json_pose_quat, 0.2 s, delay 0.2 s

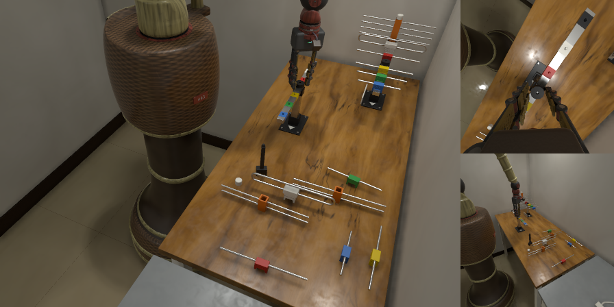R 394 283 186, -1 -2 -100, 55 84 -2, 39. Base. Camera 1010 -637 851, -53 51 -68, 69 72 0
{"arm": {"position": [0.394, 0.283, 0.186], "rotation": [0.001, -0.287, -0.958, 0.008], "gripper": 0.039}, "base": [0.000, 0.000, 0.000]}

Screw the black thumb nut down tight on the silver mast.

{"arm": {"position": [0.395, 0.283, 0.186], "rotation": [0.004, 0.140, -0.990, 0.007]}}
